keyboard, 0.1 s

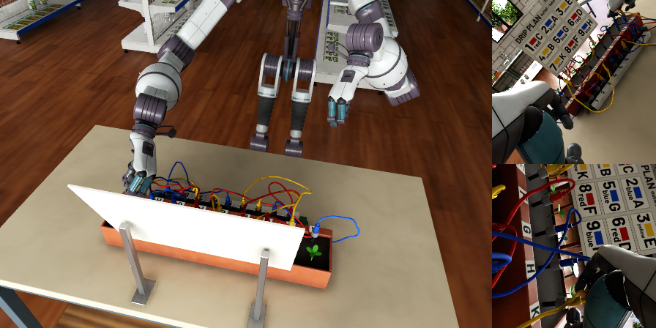R -307 730 680, -53 76 -37, 43 -13 -89, 15, tips 24 33 133, 26 83 135, 8 54 95. L 313 604 889, 15 98 -9, 52 0 85, 14, tips 24 -34 133, 26 -83 135, 9 -54 93. Base. Camera 861, 3 66 75, 100 -4 0

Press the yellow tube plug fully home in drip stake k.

R> d1 r1 w1
